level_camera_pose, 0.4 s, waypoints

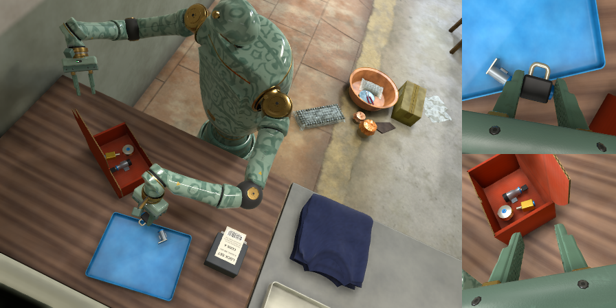R -356 1024 778, 21 66 -72, -96 1 -27, 39. L -97 1112 347, -18 94 -28, -76 4 64, 37. Base. Camera 1226, 15 86 48, 98 -18 0
R411756445521566428404501473039 L476778337482594472424504564037 B500500500

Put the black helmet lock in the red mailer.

L468777374483598488450502587027
